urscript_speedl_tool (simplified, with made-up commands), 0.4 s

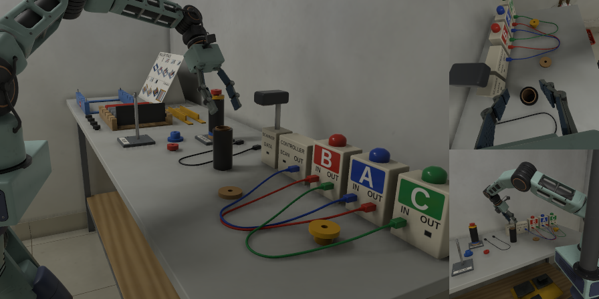R 0 203 1107, 39 82 -43, -74 0 -67, 78. Base. Camera 1244, 0 29 96, 100 0 0

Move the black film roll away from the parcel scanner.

speedl(in_tool([-0.056, -0.002, 0.009, -0.03, 0.00, 0.04]), a=5)
rq_move(110)
set_base([0.000, 0.000, 0.000])
